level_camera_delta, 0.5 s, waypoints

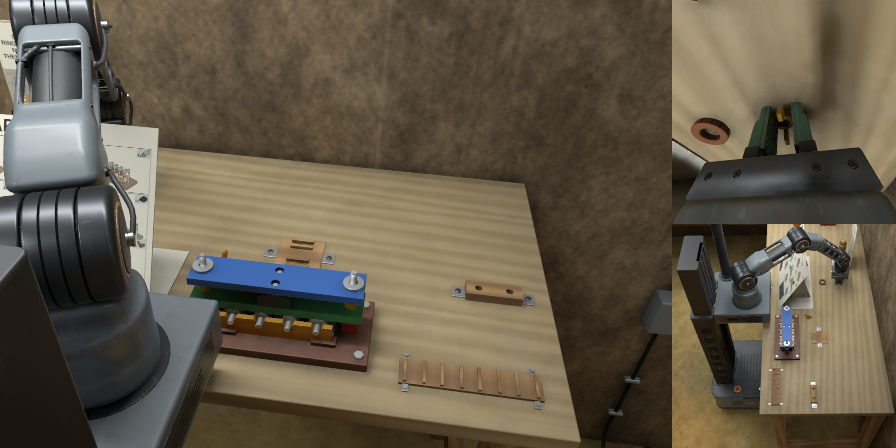R -401 659 981, 0 100 0, 25 0 97, 21. Base. Camera 1522, 2 60 80, 100 -3 0

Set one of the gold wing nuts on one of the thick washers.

R621363444500458500491 B500500500
